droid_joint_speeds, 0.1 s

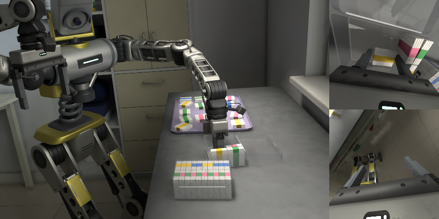R joints -6 113 33 114 -58 102 -144, 316 -342 308, 0 0 -100, 0 -100 0, 110. L joints 89 10 -110 54 -77 67 79, 576 65 21, 6 -9 -99, 60 -80 11, 66. Torso joints 366. Base. Camera 1012 -797 518, -56 76 -33, 82 57 -8

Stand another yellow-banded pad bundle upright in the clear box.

[0.00, 0.00, 0.00, 0.00, 0.00, 0.00, 0.00, 0.00, -0.01, -0.19, -0.06, -0.20, 0.02, 0.24, 0.01, 0.40, 0.000, 0.000, 0.000, 0.00]
